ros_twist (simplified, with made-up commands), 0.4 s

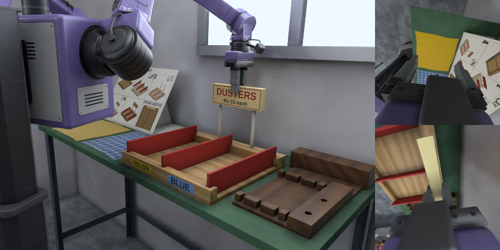R 471 -411 216, -1 -1 -100, 93 -38 0, 23. L 541 334 251, 0 0 -100, 92 -40 0, 94. Base. Camera -526 -658 349, 89 38 -25, 40 -92 2

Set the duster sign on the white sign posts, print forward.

right_twist: {linear: {x: -0.001, y: 0.001, z: -0.021}, angular: {x: 0.00, y: 0.00, z: 0.00}}
right_gripper: {position: 0.000}
left_twist: {linear: {x: 0.000, y: 0.000, z: 0.000}, angular: {x: 0.00, y: 0.00, z: 0.00}}
left_gripper: {position: 0.094}
cmd_vel: {linear: {x: 0.000, y: 0.000}, angular: {z: 0.000}}
